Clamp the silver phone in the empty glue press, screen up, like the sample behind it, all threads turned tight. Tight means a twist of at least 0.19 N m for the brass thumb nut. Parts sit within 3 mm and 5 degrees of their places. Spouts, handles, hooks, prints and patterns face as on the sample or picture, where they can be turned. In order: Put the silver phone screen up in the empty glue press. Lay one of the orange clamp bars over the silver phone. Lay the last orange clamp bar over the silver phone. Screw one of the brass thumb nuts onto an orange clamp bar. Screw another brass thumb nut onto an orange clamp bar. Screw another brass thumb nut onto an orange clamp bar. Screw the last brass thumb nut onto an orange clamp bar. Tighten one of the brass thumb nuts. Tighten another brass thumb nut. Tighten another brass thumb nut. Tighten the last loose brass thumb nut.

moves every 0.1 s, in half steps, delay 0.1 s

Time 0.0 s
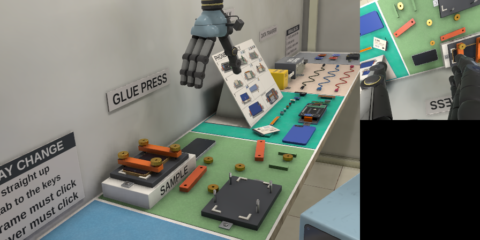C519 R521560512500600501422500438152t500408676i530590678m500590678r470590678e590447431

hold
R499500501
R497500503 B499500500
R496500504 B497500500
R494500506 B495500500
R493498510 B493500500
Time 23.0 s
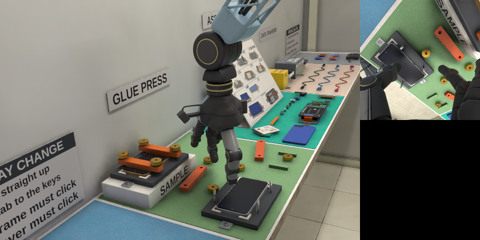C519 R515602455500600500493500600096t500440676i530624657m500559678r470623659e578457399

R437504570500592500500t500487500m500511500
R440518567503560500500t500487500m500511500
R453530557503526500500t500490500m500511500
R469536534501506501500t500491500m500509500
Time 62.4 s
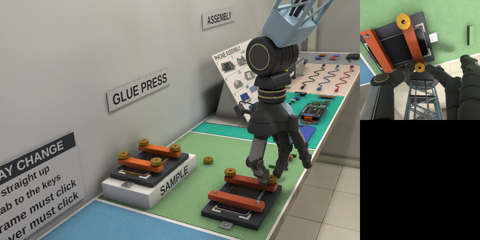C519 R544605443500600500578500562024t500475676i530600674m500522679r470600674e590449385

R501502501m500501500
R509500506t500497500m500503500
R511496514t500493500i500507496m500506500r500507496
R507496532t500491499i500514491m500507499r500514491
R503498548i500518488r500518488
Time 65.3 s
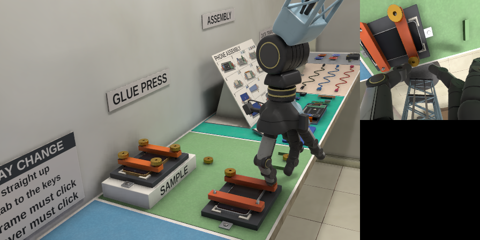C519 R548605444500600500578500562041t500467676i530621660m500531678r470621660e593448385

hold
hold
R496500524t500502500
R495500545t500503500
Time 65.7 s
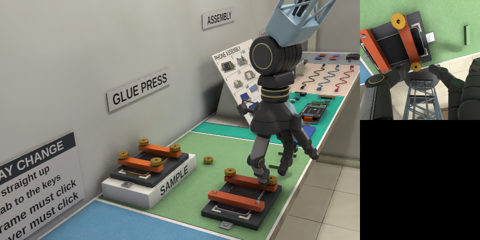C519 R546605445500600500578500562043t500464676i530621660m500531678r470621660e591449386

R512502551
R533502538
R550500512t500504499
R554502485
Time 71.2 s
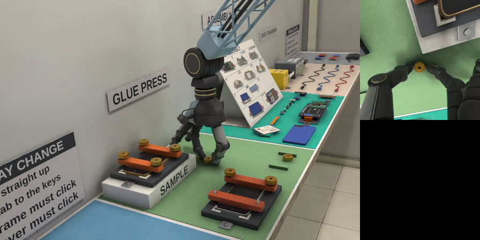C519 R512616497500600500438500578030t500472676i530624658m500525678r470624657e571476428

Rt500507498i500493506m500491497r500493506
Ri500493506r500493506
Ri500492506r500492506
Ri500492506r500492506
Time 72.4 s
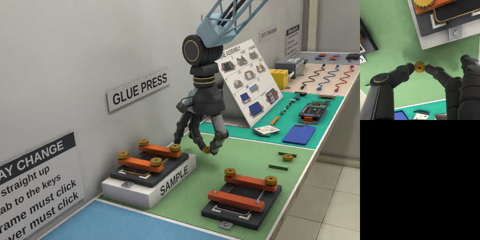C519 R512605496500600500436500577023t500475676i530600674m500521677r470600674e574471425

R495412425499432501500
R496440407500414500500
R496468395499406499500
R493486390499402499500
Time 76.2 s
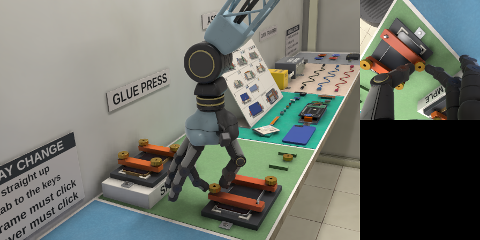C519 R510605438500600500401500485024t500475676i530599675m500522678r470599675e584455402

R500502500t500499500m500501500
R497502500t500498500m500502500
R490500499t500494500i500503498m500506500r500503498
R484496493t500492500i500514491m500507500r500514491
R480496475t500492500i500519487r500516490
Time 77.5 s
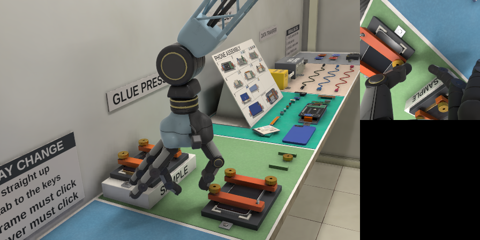C519 R497605438500600500401500486038t500469674i530624657m500530678r470624657e576460404

R551502516i500501499
R551500488t500497501
R541500464t500496501r500501499
R515500447t500497501
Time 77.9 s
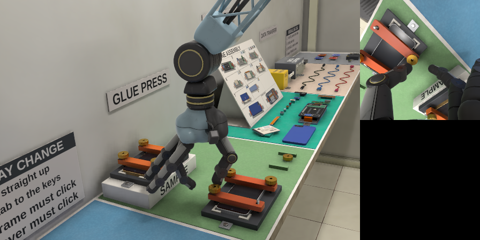C519 R506605441499600500401499485039t500468675i530623658m500530678r470624657e581458405

R489502445t500499501
R464502462t500500501
R452504484
R449504512t500504500
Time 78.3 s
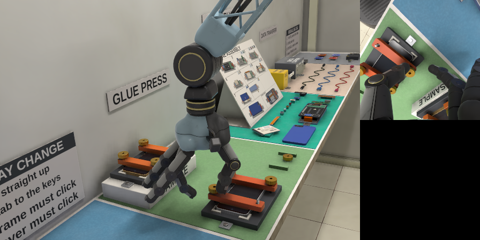C519 R504605431500600500401500485044t500463677i530623658m500530678r470625657e581456400

R458504540t500505499
R481504560t500504499
R511506564t500501500
R534500539
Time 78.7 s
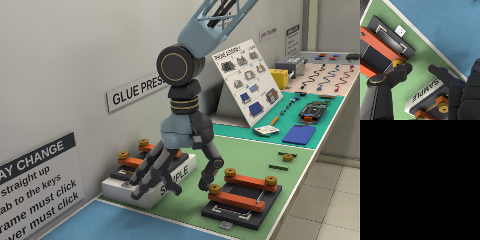C519 R497605438500600500401500486036t500471675i530623658m500530678r470625656e576460404

R548500516t500496501
R549500489
R542500468t500495501
R525502469t500496501
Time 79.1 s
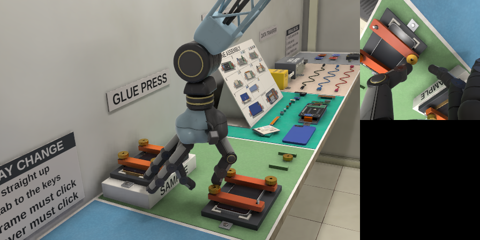C519 R506605441499600500401499485038t500469676i530623658m500530678r470625656e581458405

hold
hold
hold
R491500477
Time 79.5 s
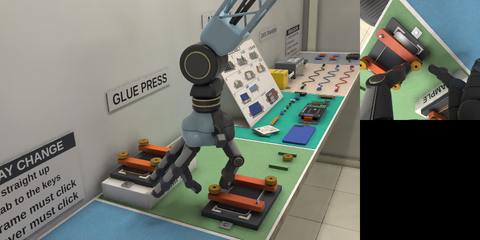C519 R508605438500600500401500485041t500466676i530623658m500530678r470625656e583456403

R481500459
R464500459
R450502479t500504499
R449504509t500505499
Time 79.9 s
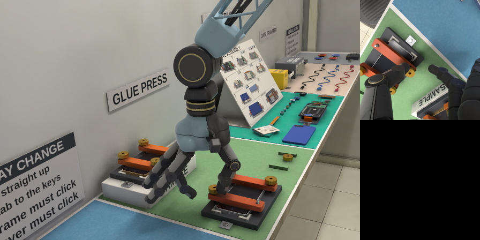C519 R504605431500600500401500485045t500462677i530623658m500530678r470625656e581456401

R458504529t500506499
R478502531t500505499
R495502517
Rt500499500
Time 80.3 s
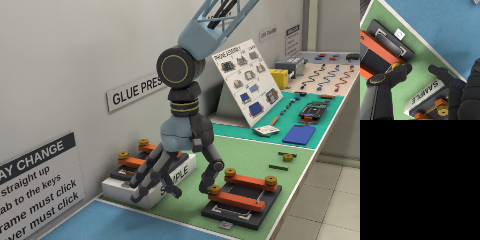C519 R497606435500600500401500486038t500469675i530623658m500530678r470625656e576460403

hold
R501498501
R506476506
R517456514500504500500t500498501
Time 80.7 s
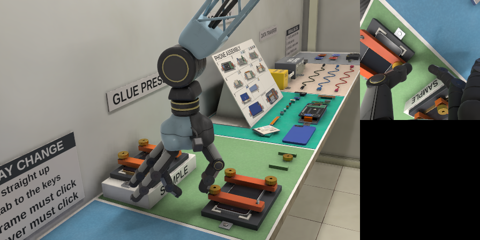C519 R497605435500600500401500485038t500469675i530623658m500530678r470625656e576459403

R547444538500510500500
R577450561500516500500
R599466579499520499500
R604484585499522499500
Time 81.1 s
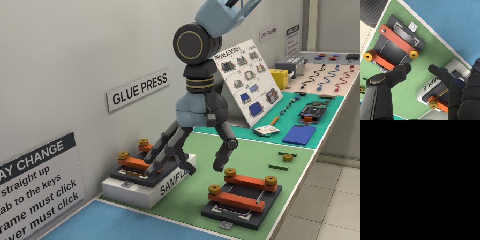C519 R508595444499600500400499493040t500467676i530623658m500530678r470625656e585455401

R606498586499522499500
R607500588501524499500
R610500588501524499500
R609500586501522499500
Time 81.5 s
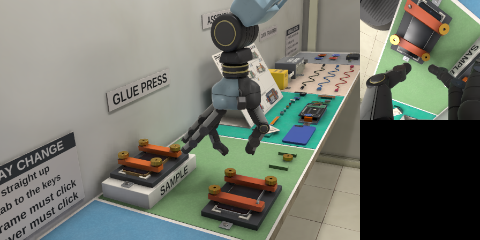C519 R533594464500600500401500512040t500467676i530623658m500530678r470625656e597451403

R609500586500522500500
R609502586500524500500
R607514585501524499500
R601528582500522497500
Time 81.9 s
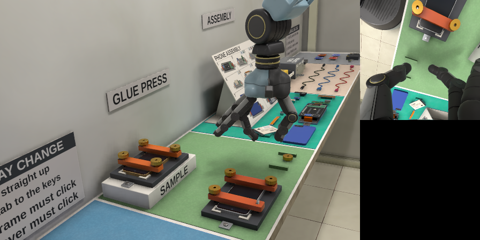C519 R552594479499600500403499526040t500467676i530623658m500530678r470625656e603451407

R581550565500516497500
R556566546501512499500
R530564524
R511548508
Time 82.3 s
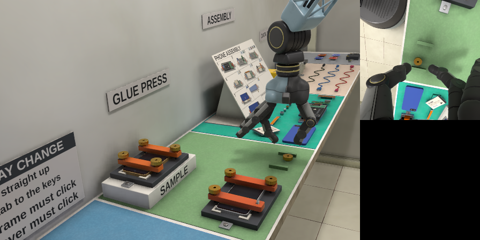C519 R567605491500600499407500536040t500467676i530623658m500530678r470625656e605455417

R503524500
hold
hold
hold
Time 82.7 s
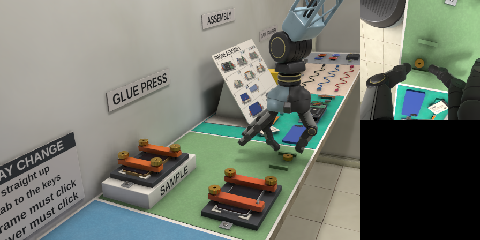C519 R568610492500600500407500536040t500467676i530623658m500530678r470625656e603458421

R500516500e489506506
R501530501
R501536501
R500530500
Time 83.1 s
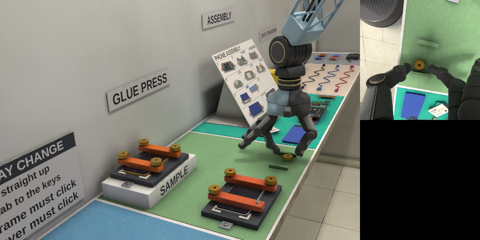C519 R568613492500600500407500536040t500467676i530623658m500530678r470625656e602459422

R501518499
hold
hold
hold
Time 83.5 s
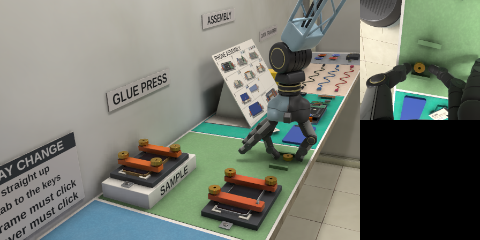C519 R568616492500600500407500536040t500467676i530623658m500530678r470625656e601460424

Rt500502500m500499500
Rt500506500m500495500
Rt500509500m500492500
Rt500512500m500489500
Rt500503499i500501499m500498499r500499501
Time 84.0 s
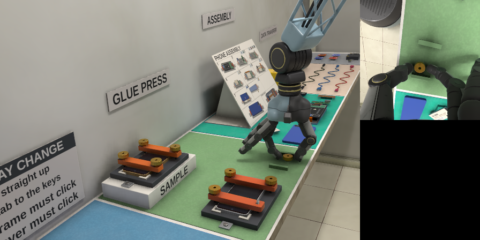C519 R568616492500600500407500536029t500473676i530623658m500525678r470625656e601460424

Rt500505498i500499501m500494498r500495504
Rt500506498i500494505m500492497r500493506
Ri500491507r500493506
Ri500491507r500492506
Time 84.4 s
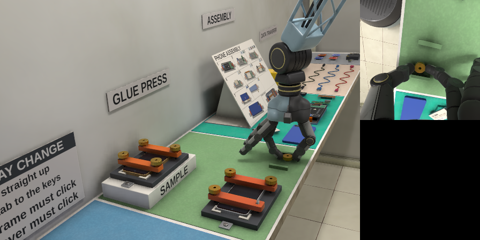C519 R568616492500600500407500536023t500476676i530620662m500522677r470620661e601460424

Ri500492506r500492506
Ri500492505m500492498r500492506
R497496500i500493505r500492505
R497478497i500494504r500492505
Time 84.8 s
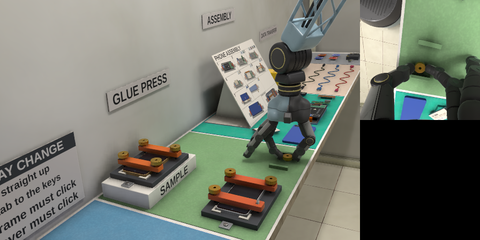C519 R568616492500600500407500536023t500476676i530609669m500522677r470611668e601460424

R493456490500494500500i500495503r500492505
R481434465500478500500i500499500r500492505
R464428437500462500500i500499500
R449442412500446500500i500498501r500497501
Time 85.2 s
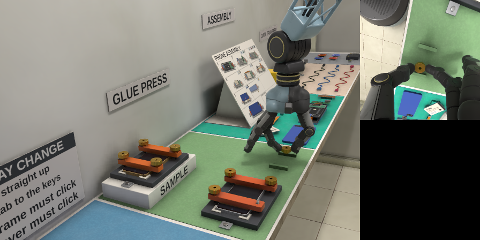C519 R565607487500600500404500527023t500476676i530604672m500522678r470601674e603457419

R441466395499438501500i500495502r500499500
R436486388499432501500
R435494386499432501500i500496502r500497501
R436498385499430501500i500495502
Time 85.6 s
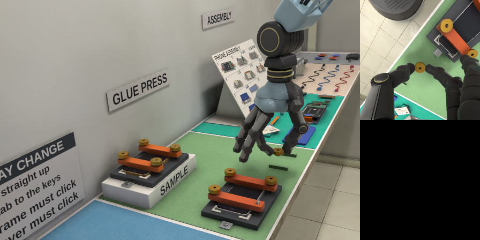C519 R553600466500600501401500483023t500476676i530599674m500522678r470599675e606450405

R436500385497432500500r500496501
R435498386500432500500
R435496389499434501500
R444498400499440501500
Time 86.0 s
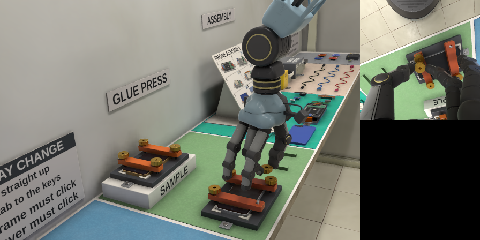C519 R540600443500600501421501438023t500476676i530595676m500522678r470594676e605448397

R455498417497450500500
R467498440497464500500
R477498461499476501500
R488500480499488501500
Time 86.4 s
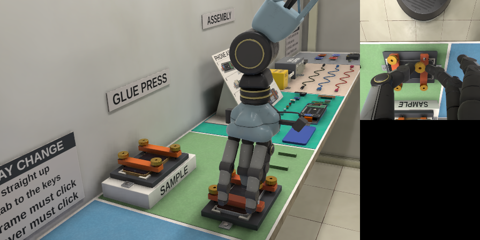C519 R532600427500600500445501417023t500476676i530595676m500522678r470594676e603447393

hold
hold
hold
R507506496
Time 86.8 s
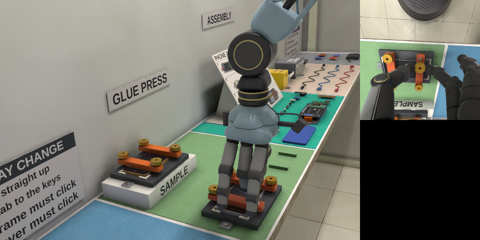C519 R531600426500600500448500415023t500476676i530595676m500522678r470594676e602447393

R511514491
R510518493
R506516497
R503514500
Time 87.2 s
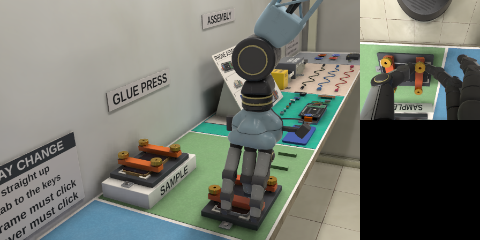C519 R532603424500600500448500415023t500476676i530595676m500522678r470594676e602448394

R503512500
R500512500
R500510500500506500500
R500504500500536500500
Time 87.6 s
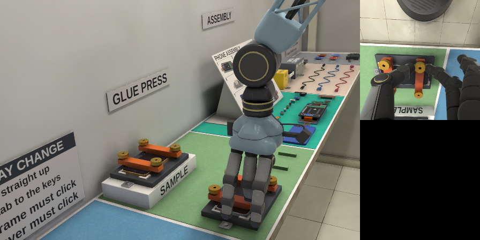C519 R532606424500600500447500415023t500476676i530595676m500522678r470594676e600448395

R500500500500572500500
R500496500501592499500
R500492500501596499500
R500492500500580500500
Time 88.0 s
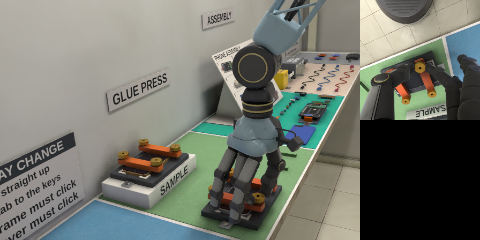C519 R532606424500600500413500451023t500476676i530595676m500522678r470594676e599448393

R500494500500544500500
hold
Rt500506498m500491497
hold
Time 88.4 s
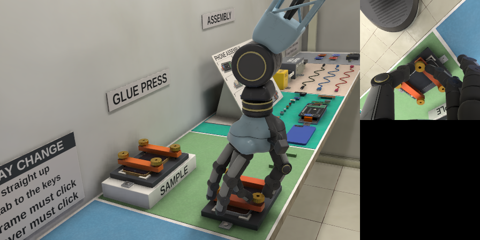C519 R532605424500600500403500476022t500476676i530595676m500522678r470594676e598448391

R500496500
R500494500
R500494500
Ri500502499m500494498r500502500
Ri500505498r500505498
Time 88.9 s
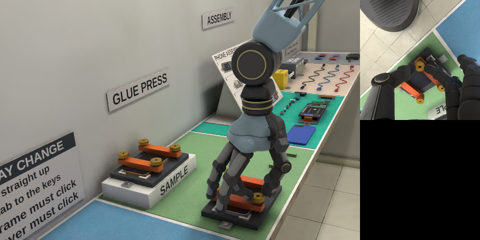C519 R532604424500600500403500476017t500478675i530595676m500519677r470594676e599447390

Ri500506497m500496499r500506497
Ri500505497r500506497
Rt500501500i500501499m500498500r500501499
Rt500500501i500497502m500499500r500497502
R500504500t500499500m500501500r500496502
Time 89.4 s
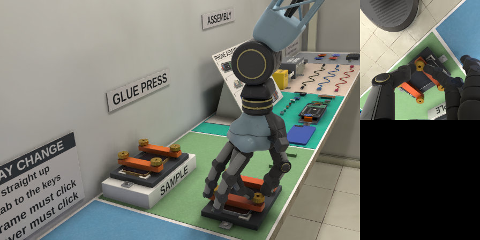C519 R532604424500600500403500476016t500479675i530600673m500518677r470601673e599447390

hold
Rt500498500m500501500
R501504499t500498500m500502500
R496504499t500494500m500506500
R487502496t500489500i500513492m500512501r500513493
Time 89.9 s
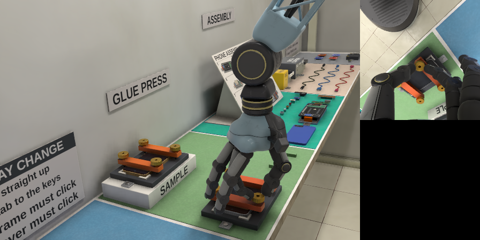C519 R532604424500600500403500476018t500478675i530597675m500519677r470597675e598447390

R480500486t500487500i500517490m500512501r500520488
R481500465t500489501i500519488m500506501r500519488
R477502458t500493501i500516489r500514490
R463502467i500511492r500509493
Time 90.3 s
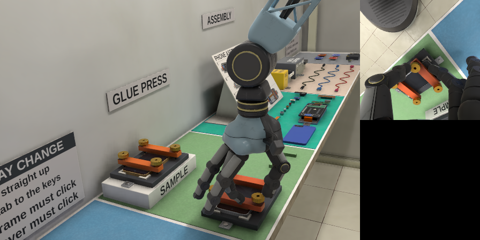C519 R529604421500600500403500476043t500465675i530613666m500531677r470614665e597448390

R452502492i500506495r500506495
R452502518t500502500i500502498r500504497
R467502543t500504500i500502498
R484502565t500506500i500503497
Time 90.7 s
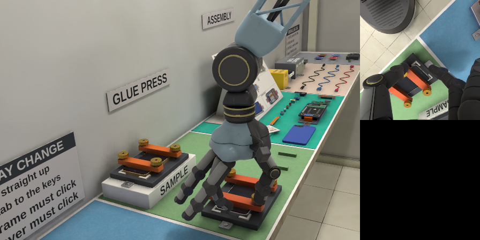C519 R521604416502600499402501478048t500460676i530622659m500531678r470624657e591450391

R509504573t500503500
R542504543
R552504509t500497501
R551502482t500496501
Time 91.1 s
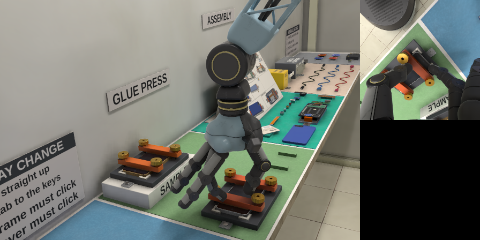C519 R522605427500600500403500477038t500470675i530622659m500531678r470625657e592450395

R536502460
R512502445t500497501
R485502449t500499501
R463502467t500501501
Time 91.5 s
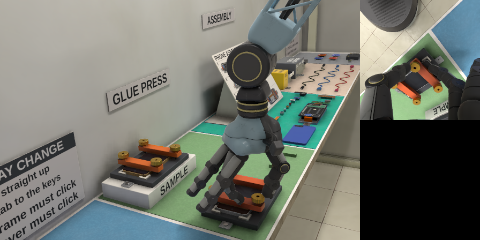C519 R529605421500600500403500476042t500465676i530622659m500531678r470625657e597448390

R450502491
R451502519t500504500
R465504544t500504499
R488504564t500502499
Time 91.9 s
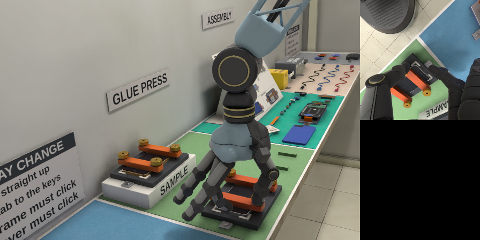C519 R521605417501600500403501477041t500466677i530622659m500531678r470625657e592449391

R518502554
R541500535
R552500512t500496501
R554500482t500494502
